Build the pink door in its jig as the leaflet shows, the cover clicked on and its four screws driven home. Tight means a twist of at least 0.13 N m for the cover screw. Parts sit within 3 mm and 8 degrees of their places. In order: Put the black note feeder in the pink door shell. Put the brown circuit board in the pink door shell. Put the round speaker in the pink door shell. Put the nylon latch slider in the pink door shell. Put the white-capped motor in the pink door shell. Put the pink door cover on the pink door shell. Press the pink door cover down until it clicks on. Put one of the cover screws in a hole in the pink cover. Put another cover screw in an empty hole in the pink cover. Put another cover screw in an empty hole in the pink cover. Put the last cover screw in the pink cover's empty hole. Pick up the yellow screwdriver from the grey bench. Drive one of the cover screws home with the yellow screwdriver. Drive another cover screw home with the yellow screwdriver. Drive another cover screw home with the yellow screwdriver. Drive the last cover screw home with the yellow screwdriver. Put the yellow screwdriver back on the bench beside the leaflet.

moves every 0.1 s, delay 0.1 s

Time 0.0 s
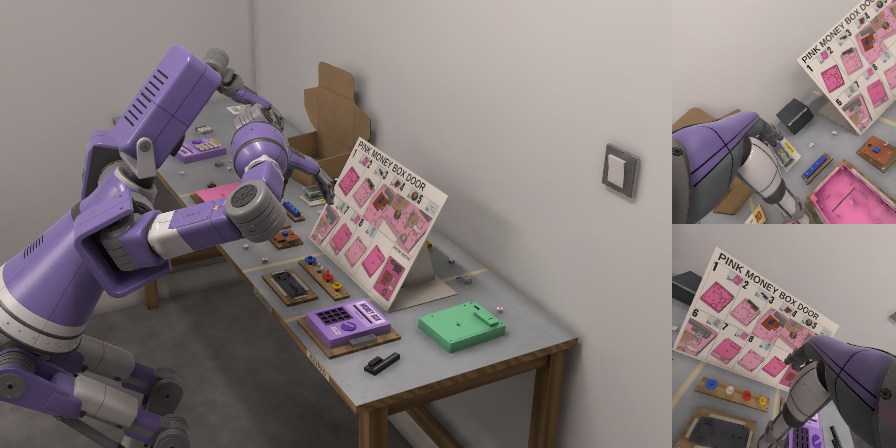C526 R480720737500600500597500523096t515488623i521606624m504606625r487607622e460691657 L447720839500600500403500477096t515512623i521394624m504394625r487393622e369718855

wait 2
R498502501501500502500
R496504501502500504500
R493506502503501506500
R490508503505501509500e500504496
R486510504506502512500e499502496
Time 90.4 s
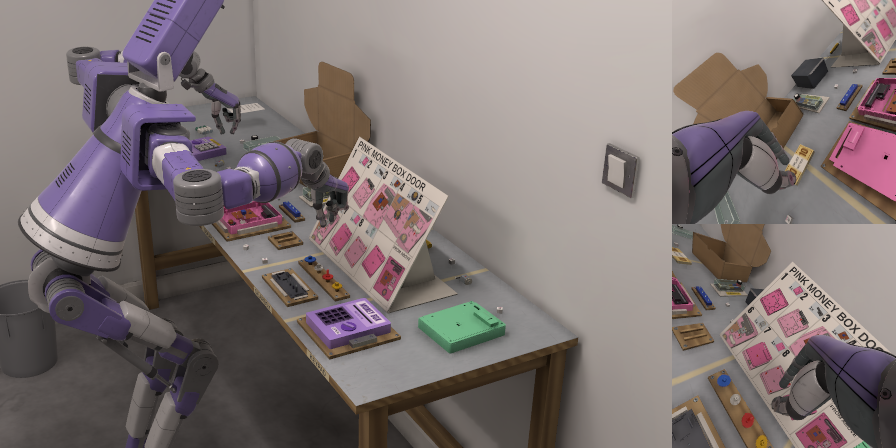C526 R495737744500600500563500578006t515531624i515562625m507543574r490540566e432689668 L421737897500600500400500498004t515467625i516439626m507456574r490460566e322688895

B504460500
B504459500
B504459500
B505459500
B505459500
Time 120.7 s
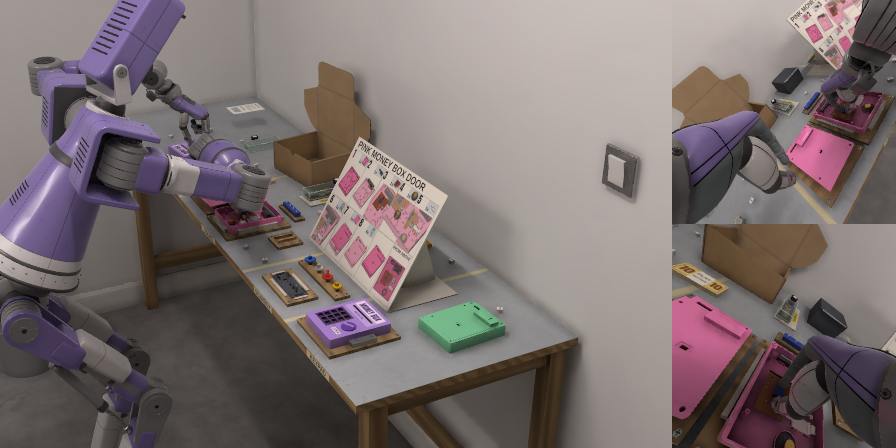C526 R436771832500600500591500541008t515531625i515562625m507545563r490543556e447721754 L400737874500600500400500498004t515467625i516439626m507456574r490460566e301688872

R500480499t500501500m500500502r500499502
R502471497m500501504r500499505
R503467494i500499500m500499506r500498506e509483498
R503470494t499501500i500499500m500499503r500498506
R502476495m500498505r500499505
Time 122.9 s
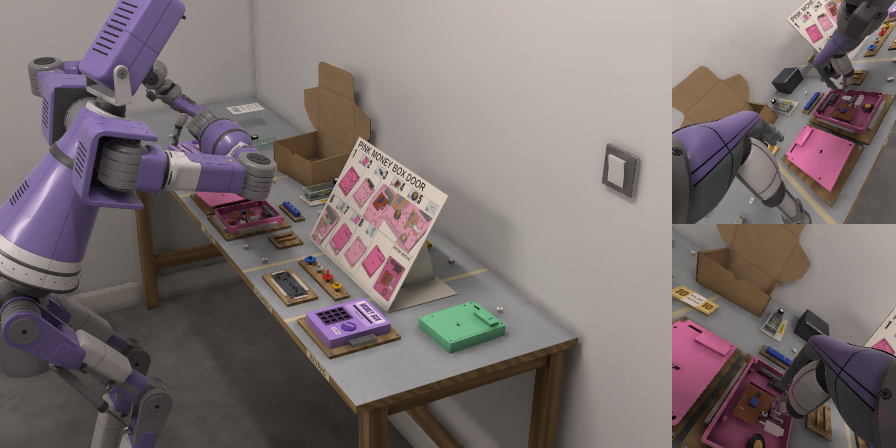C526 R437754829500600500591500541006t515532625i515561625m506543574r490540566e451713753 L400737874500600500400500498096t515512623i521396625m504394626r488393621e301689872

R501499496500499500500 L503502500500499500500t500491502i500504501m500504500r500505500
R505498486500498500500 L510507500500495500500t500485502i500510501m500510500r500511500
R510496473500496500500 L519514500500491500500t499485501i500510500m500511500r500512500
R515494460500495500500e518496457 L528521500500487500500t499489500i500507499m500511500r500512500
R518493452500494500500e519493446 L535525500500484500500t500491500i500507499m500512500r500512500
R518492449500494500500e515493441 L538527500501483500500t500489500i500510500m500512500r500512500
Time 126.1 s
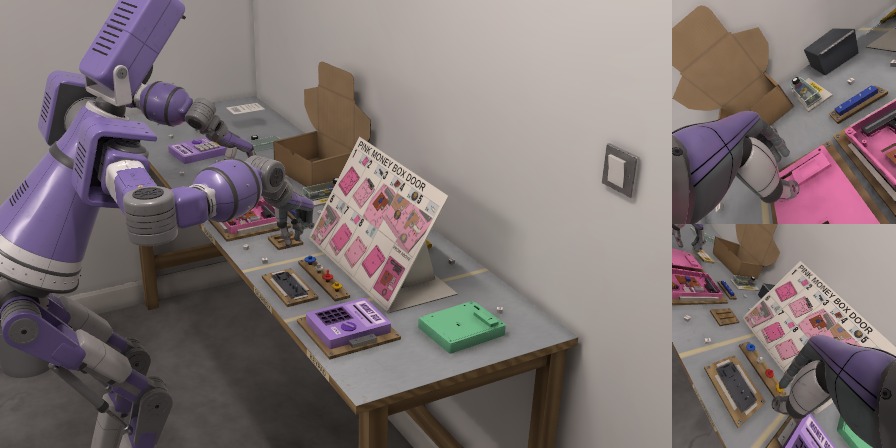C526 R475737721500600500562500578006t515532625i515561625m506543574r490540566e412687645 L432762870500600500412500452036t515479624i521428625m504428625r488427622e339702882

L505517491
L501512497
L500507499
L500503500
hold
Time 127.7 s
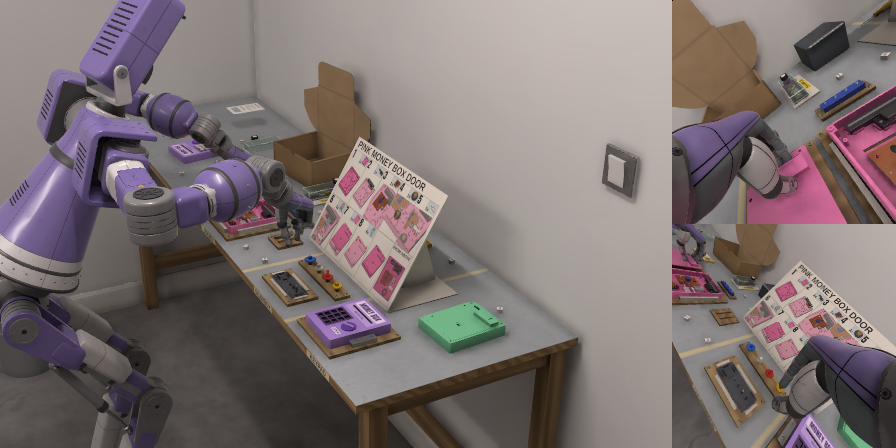C526 R475737721500600500562500578006t515532625i515561625m506543574r490540566e412687645 L434770866500600500412500452021t515474625i521438626m504438626r488439622e343706881

Lt502477492i500511496m500505497r500503499
Lt502478493r500504498
Li499511496m500506498
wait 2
L500490500r501503499
L501481499
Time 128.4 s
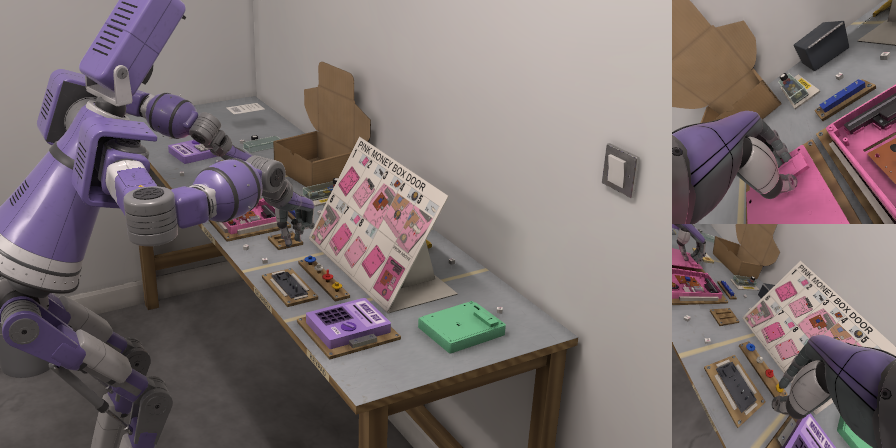C526 R475737721500600500562500578006t515532625i515561625m506543574r490540566e412687645 L434769866500600500412500452018t515471624i520439625m504439625r487440622e343705882

L503478494e504491501
L507481486e510493501
L514488473500501500500e524500498
L520496462t500478493i500512496e534507496
L524499454500502500500e543509492
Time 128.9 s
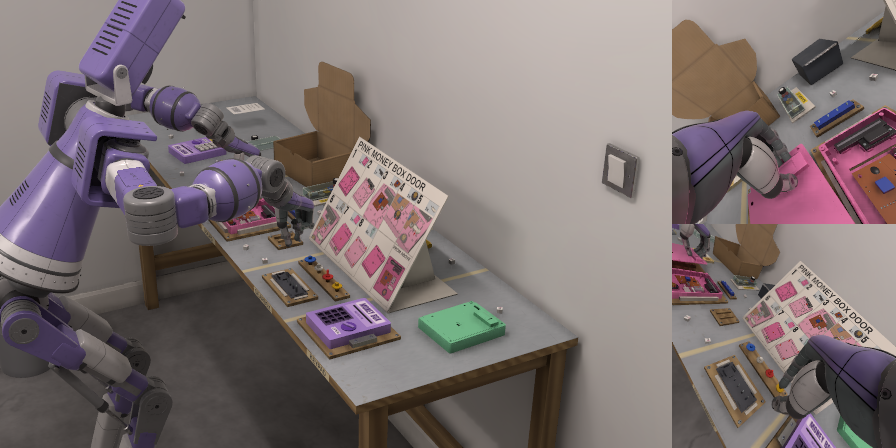C526 R475737721500600500562500578006t515532625i515561625m506543574r490540566e412687645 L439761856500600500412500452018t516471624i520438625m504439625r488441621e352704881

L525500450500502500500
R500500500 L524503452500502500500
L522506455500502500500
L517507466500502500500
L511505477
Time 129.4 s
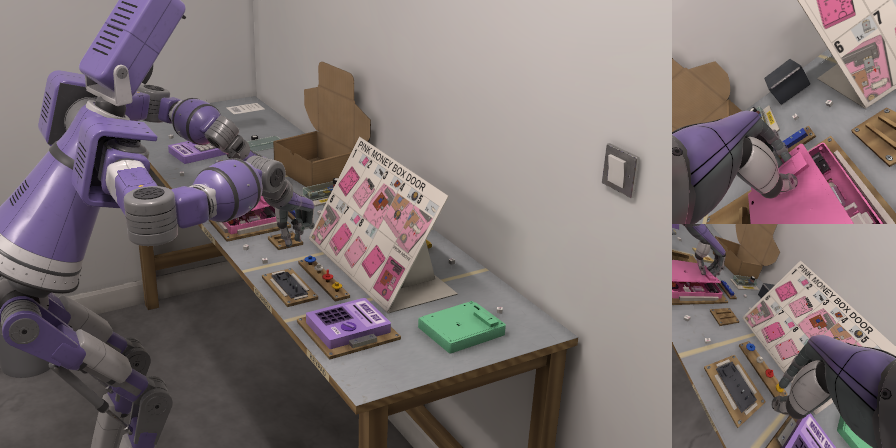C526 R475737721500600500562500578006t515532625i515561625m506543574r490540566e412687645 L451763832500600500410500456017t516471624i521438625m504439625r488441621e373711873

L505503490
L502501497
L500500500
Le500496501
hold
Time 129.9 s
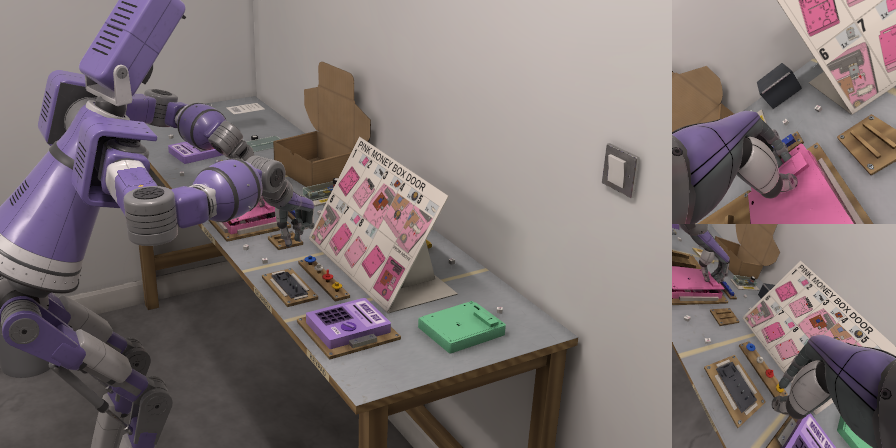C526 R475737721500600500562500578006t515532625i515561625m506543574r490540566e412687645 L453764829500600500410500456017t516471624i521438625m504439625r488441621e376711872

hold
L500502500500503500500
L500504500500506500500
L500503500500505500500
hold
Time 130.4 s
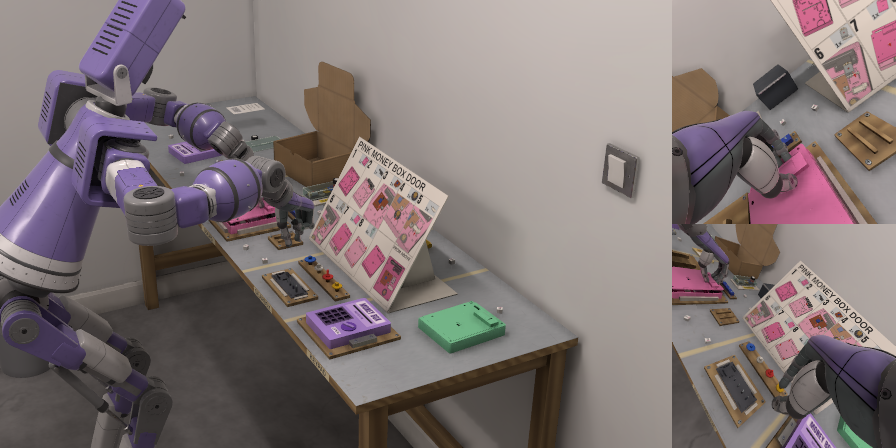C526 R475737721500600500562500578006t515532625i515561625m506543574r490540566e412687645 L453765830500600500408500461017t516471624i521438625m504439625r488441621e375711873

Lt499479493
hold
hold
L500502500
L500504500
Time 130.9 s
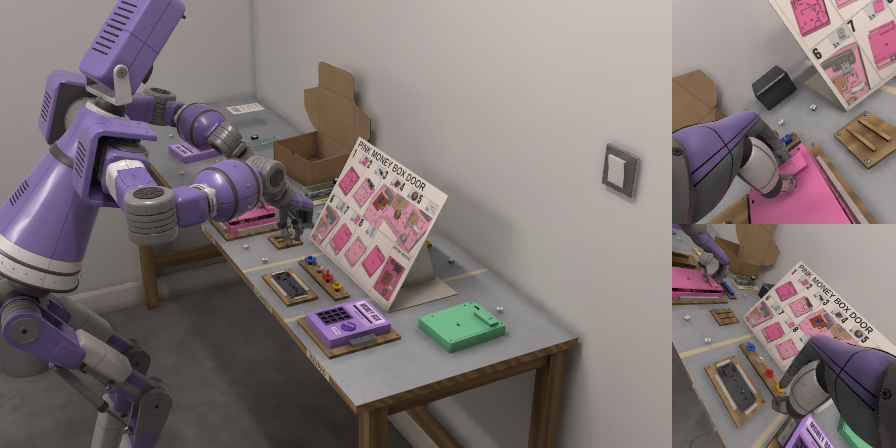C526 R475737721500600500562500578006t515532625i515561625m506543574r490540566e412687645 L453765829500600500408500462018t515471624i521438625m503438625r488441621e375711873

L500505500
L500505500
L500505500
L500505500
hold
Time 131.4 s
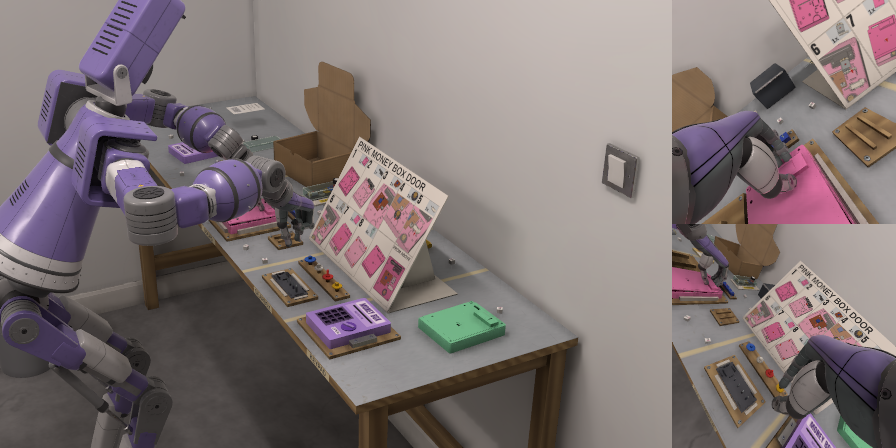C526 R475737721500600500562500578006t515532625i515561625m506543574r490540566e412687645 L453767829500600500408500462018t515471624i521438625m503438625r488441621e375712872

L500499501
hold
hold
L500500500
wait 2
Lt500486496i500508498m501504499r500501500
Lt500497500i500502500m500501500r500501500
Lt500501500i500499500m500499500r500499500
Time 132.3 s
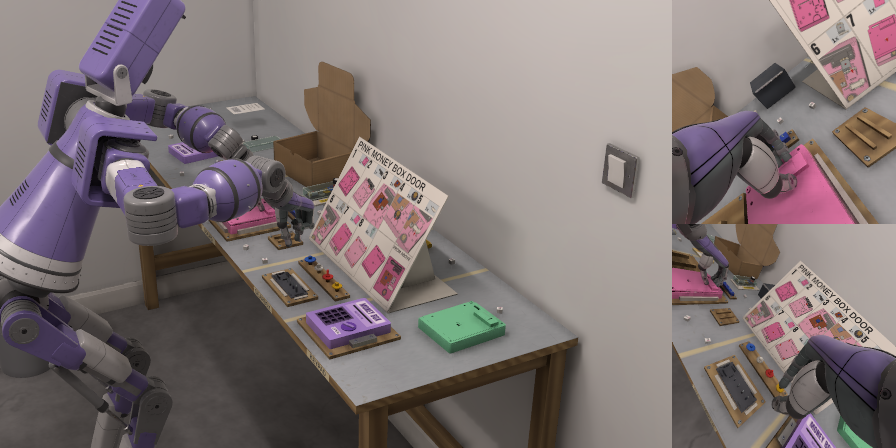C526 R475737721500600500562500578006t515532625i515561625m506543574r490540566e412687645 L453767829500600500408500461018t515471624i521438626m504438626r488441621e375712872

Lt500501500i500499500m500499500r500498500
Lt500501499i500498499m500498499r500497500
Lt500502500i500498500m500497500r500497500
Li500498500r500497500
Li500498500m500498500
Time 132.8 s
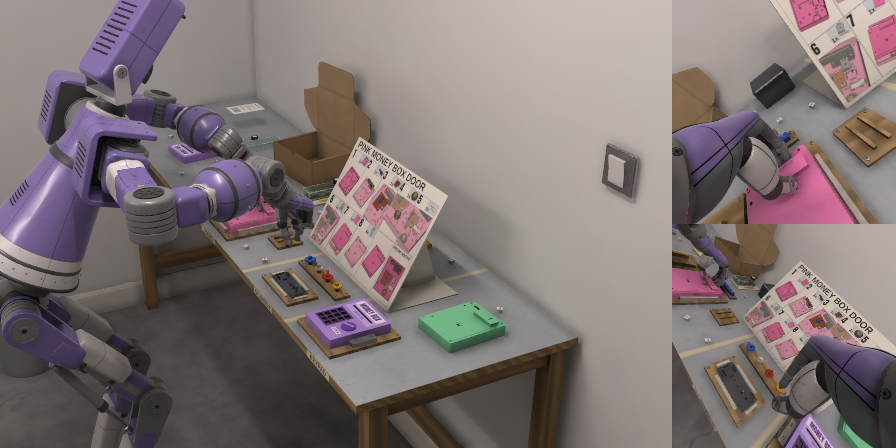C526 R475737721500600500562500578006t515532625i515561625m506543574r490540566e412687645 L453767829500600500408500461025t515474624i521435626m504435625r488438621e375712872

Lt499500500i500498500m500498500r500495500
Lt500499500
L500498500
L500490500t500499500
L500485500
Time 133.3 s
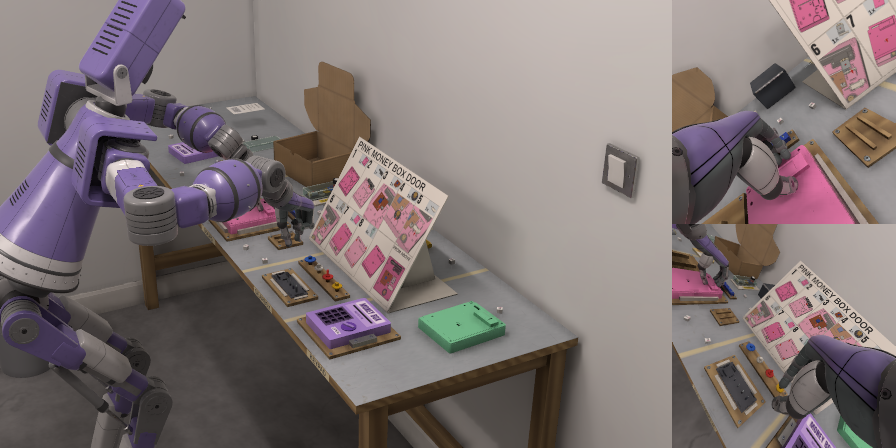C526 R475737721500600500562500578006t515532625i515561625m506543574r490540566e412687645 L453766829500600500408500461026t515474625i521433625m504433625r488433621e375711873

L500489500
hold
hold
L494500499t500498500i500501500m500502500
L488500499t500494500i500505500m500505500r500504500
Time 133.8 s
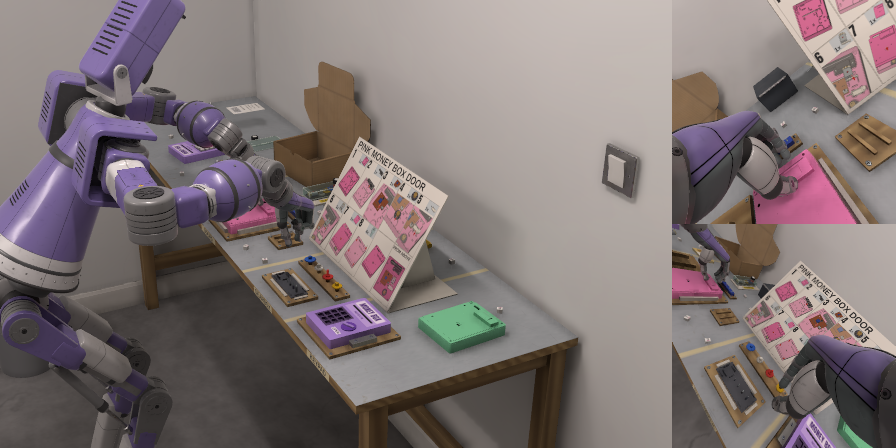C526 R475737721500600500562500578006t515532625i515561625m506543574r490540566e412687645 L453763829500600500408500461026t515474624i521433625m504433625r488433621e375710873

L485500500m500505500
L485500499t500495500i500506500m500506500r500504500
L487502499t500495500i500506500m500506500r500504500
L488503499t500495500i500506500m500506500r500504500
L490505499t500495500i500506500m500506500r500504500
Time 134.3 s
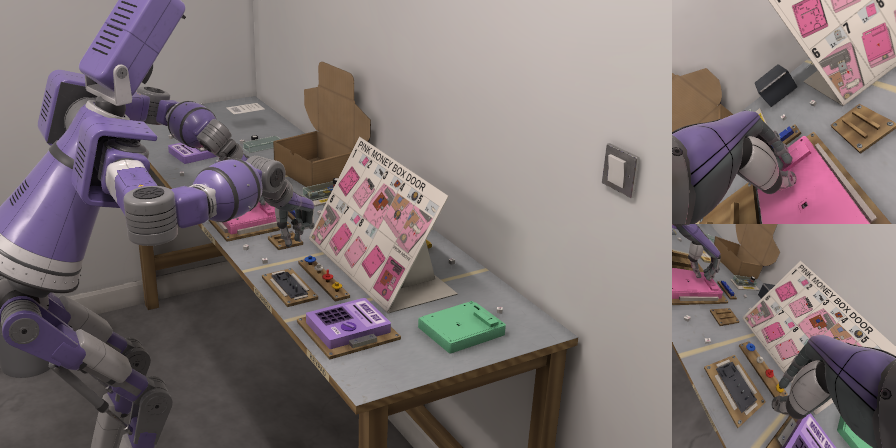C526 R475737721500600500562500578006t515532625i515561625m506543574r490540566e412687645 L445763829500600500408500462008t515465625i521442626m504443626r488439621e369711875

L491506499t500495500i500506500m500506500r500504500
L492506500t500495500i500506500m500505500r500504500
L492506500t500495500r500504500
L495504499t500493498i500506498m501503499r500506500
Lt502478491i499514494m501507497
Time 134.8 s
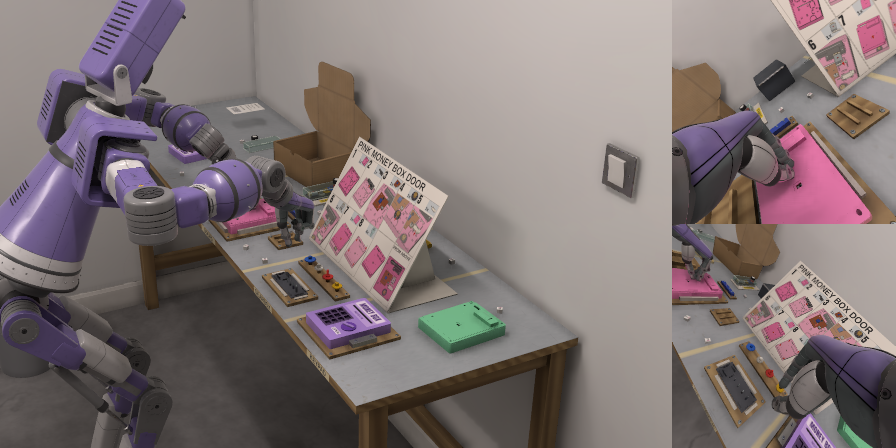C526 R475737721500600500562500578006t515532625i515561625m506543574r490540566e412687645 L440766829500600500408500462000t515459625i521448626m504449626r488446621e367713876

Lt503474488i498516493m501508496
Lt503478490i498514494m500506497
Lt501489495i497507497m500502498
Lt500499499i496502499m500500499
Lt500502500i499501500m500499500
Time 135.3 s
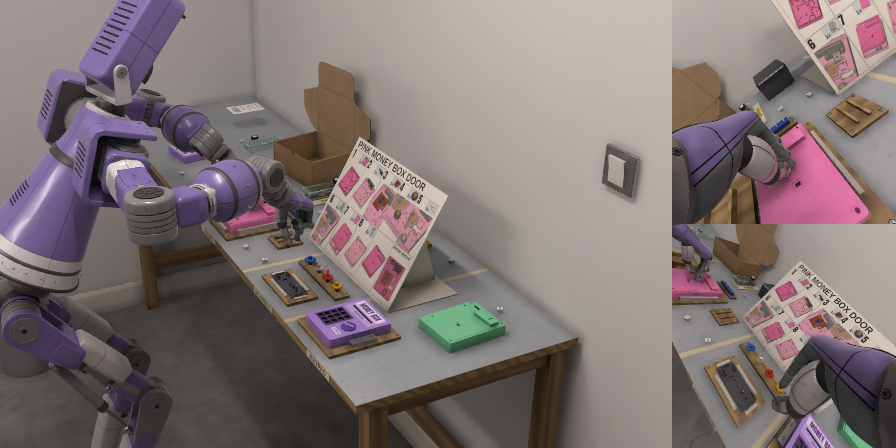C526 R475737721500600500562500578006t515532625i515561625m506543574r490540566e412687645 L441766828500600500408500462000t514455623i522449626m504450625r488449621e367713876

hold
L500502500i500502499
L500504500m500501500e501498500
L500506501
L500505501
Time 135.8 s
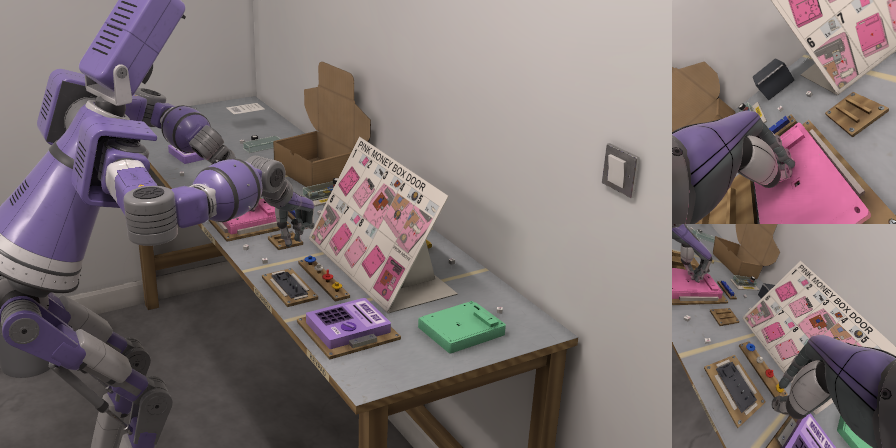C526 R475737721500600500562500578006t515532625i515561625m506543574r490540566e412687645 L441767829500600500408500462000t514457623i522449626m504450625r488449621e367712876

L500506500
L499508500
L499510500t502488495i499507497m500503498
L499512500t506467481i497520490m501509495
L498514500t510451462i496530481m502515491
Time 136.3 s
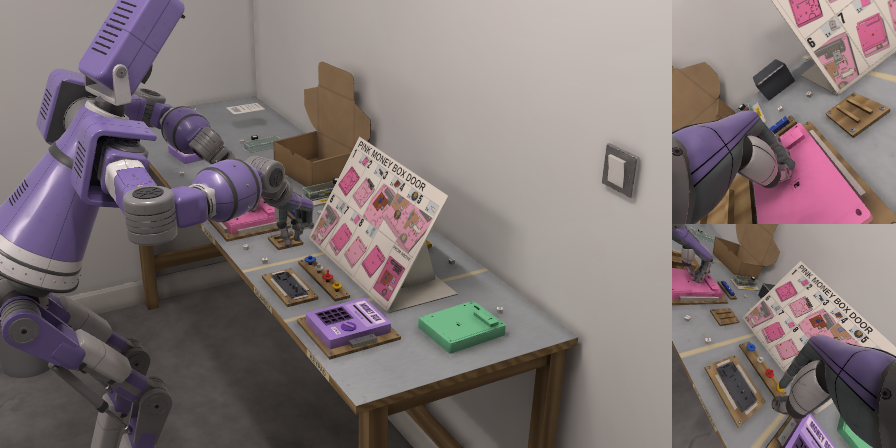C526 R474737721500600500562500578006t515532625i515561625m506543574r490540566e412687645 L441768829502600500408502461000t513455622i522452625m504451624r488449621e367713875

L497515500t511451459i496531479m502516490
Lt512454461
Li496530479
Lt509462472i497525485m502513493
Lt508466477i497522488m501511494
Lt508468480i497520489m501510495
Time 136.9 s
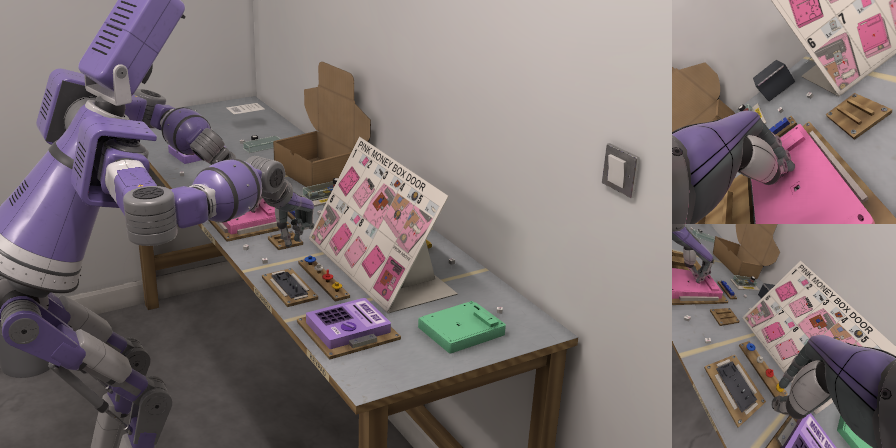C526 R474737721500600500562500578006t515532625i515561625m506543574r490540566e412687645 L442768829502600500408502461000t513450621i521453624m504452624r488449621e367713875

Lt506471482i498517491m501509496
Lt506469479i498519489m498510495
Lt505471480i499518491m497509496
L495511500500500503500t506474482i500515492m501507497
L495503501t503488491i502505497m501501499r500497501
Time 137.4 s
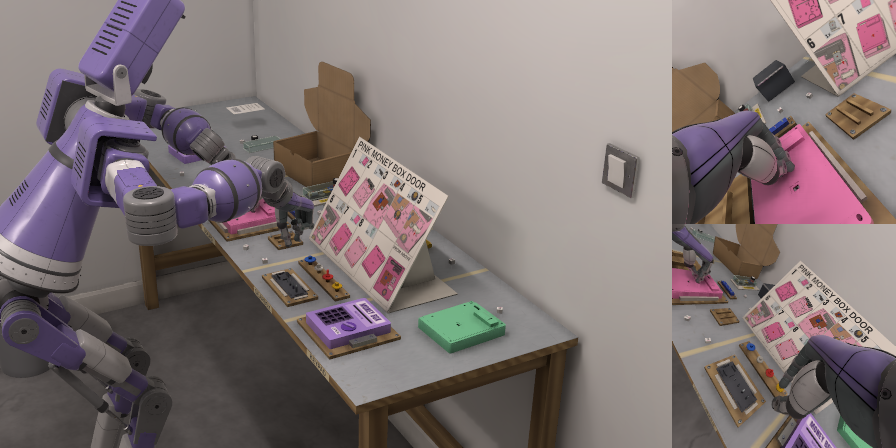C526 R474737721500600500562500578006t515532625i515561625m506543574r490540566e412687645 L442768828502600500408502462000t512450621i520454624m502451623r488449621e367713875

L496494501t502508499i504492502m500494502r500493500
L499485501t500518502i505484504m499489503r500493500
L504477502i503485504m499489503r500494500
L510474505t500512503i502491502
L513475506i499498500e508484501
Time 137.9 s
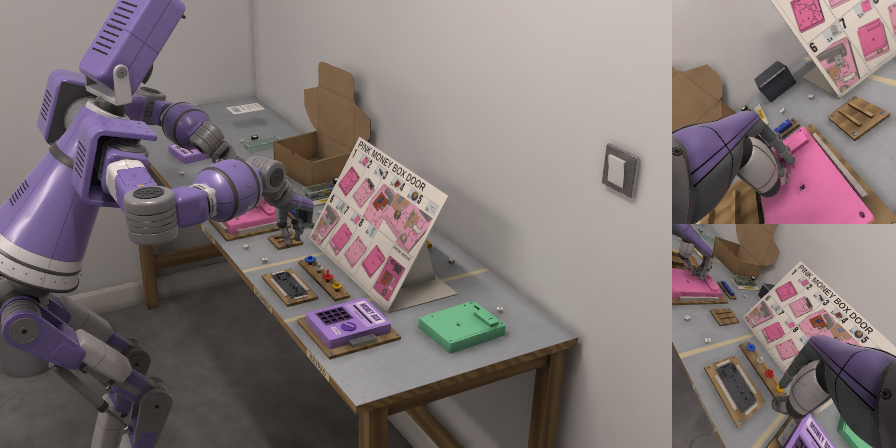C526 R475737721500600500562500578006t515532625i515561625m506543574r490540566e412687645 L442761829500600500408500462011t511466622i525439627m501440626r487441622e368709876

L512480505t502501501i498500499
L508487504t502499501i498501499
L504493502i498501499
Lt501499501
hold
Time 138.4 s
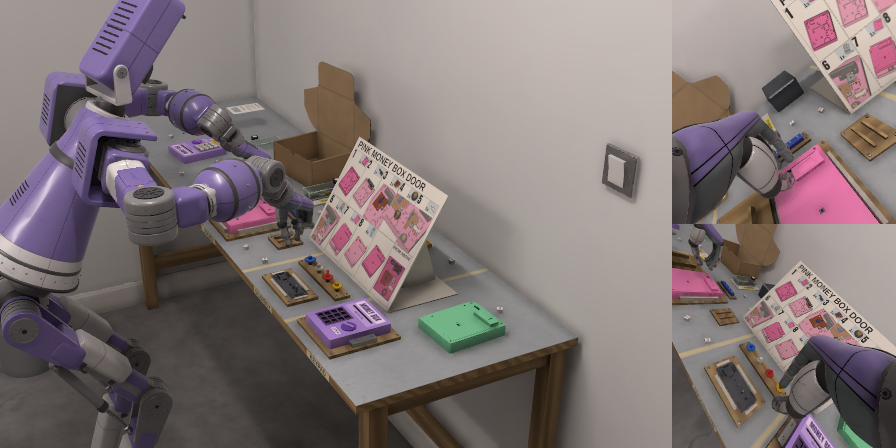C526 R475737721500600500562500578006t515532625i515561625m506543574r490540566e412687645 L446754831500600500408500462013t514467623i522440626m501439627r487440622e370705876

hold
Ri500501500
Rt500492501i499510502
Rt500477502i499526502
Rt500464500i499537499
Rt500465497i500533496
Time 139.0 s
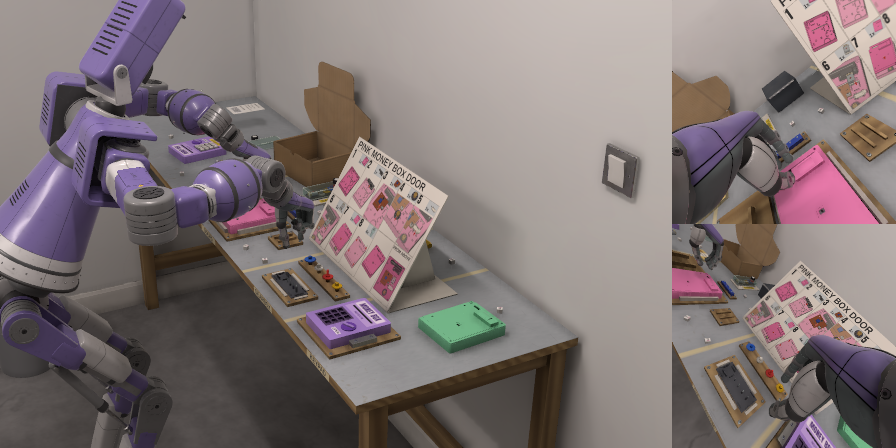C526 R475737721500600500562500578039t515511627i514587627m506544575r490540566e412687645 L446754831500600500408500462013t514467624i522440626m501439627r487440622e370705876

Rt501477496i501519496 Li499500499
Lt501499500
Rt500496499 Lt501499501
hold
hold
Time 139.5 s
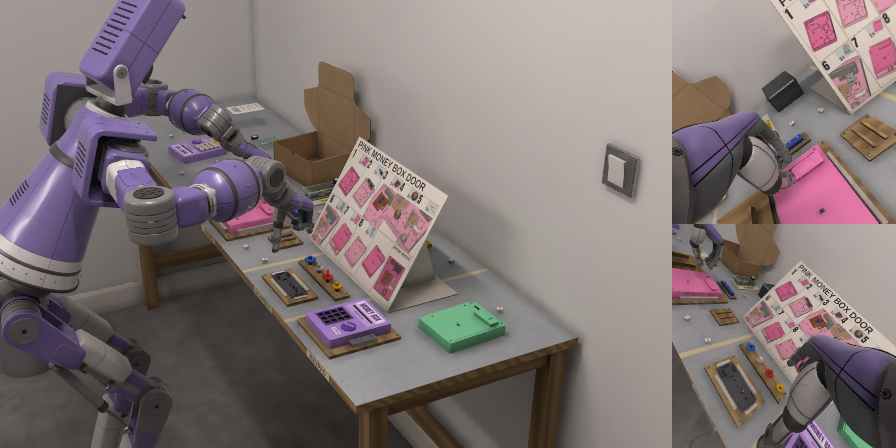C526 R475737721500600500562500578072t515488623i515605624m506544575r490540566e412687645 L446754831500600500408500462012t515466625i521440625m501439627r487440622e370705876

hold
hold
R500503512500499500500t500507502i500494502 L498501505502501495500
R500507525500498500500t500512502i500486502 L496501511504502488500
R499511539500497500500t500515500i499483497 L494502518506503482500
R499513548500496500500t500512497i500488495 L492502522508504478500
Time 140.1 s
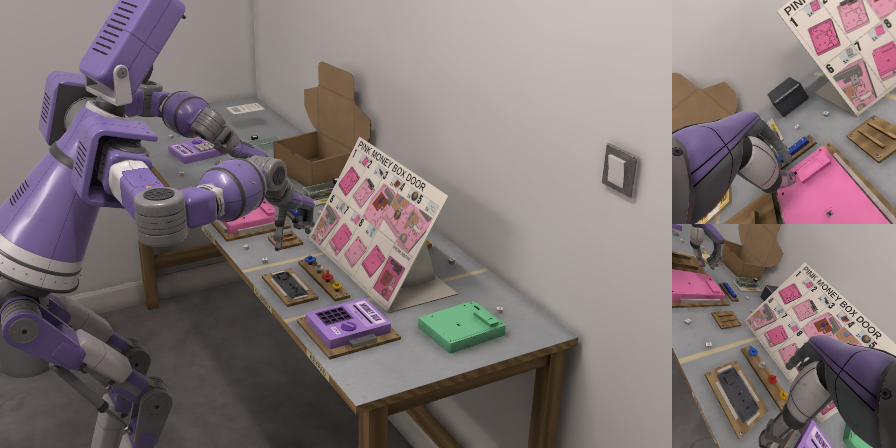C526 R475740731500600500560500580053t515499625i515591625m506544575r490540566e420689648 L446754836515599505408516465012t515466625i521440625m501439627r487440622e362707879

R499514553500495500500t500509492i500490487 L491503524509504475500
R500514554500495499500t500511485i501489485 L491503525509504474500
R499515555500495499500t501510486i501490489 L491504526508505473500e453505501
R499515555500495500500t501511490i501490495e538517538 L491504525508505473500
R499515556500495500500t501511495i501491499e536516543 L491505524507504474500
